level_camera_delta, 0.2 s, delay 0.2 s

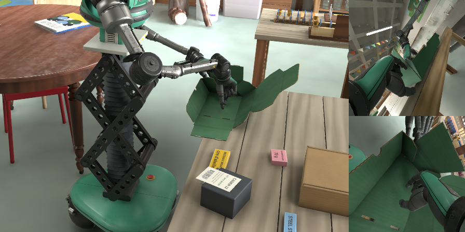R 232 888 1751, 12 97 -20, 27 16 95, 26, tips 15 18 124, 15 75 125, 6 43 74, -10 40 66, -21 39 59. L 191 865 1922, 46 62 -64, -5 74 67, 41, tips 15 -8 124, 14 -84 125, 7 -44 74, -10 -40 66, -22 -39 60. Base. Camera 1710, 1 48 88, 100 -3 0

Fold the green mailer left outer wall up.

R496511496497500502502t500500500i502504501m500501500r500500500l501500500 L509509534507484478503i502495500m499500500r500499500l501500500 B500500500
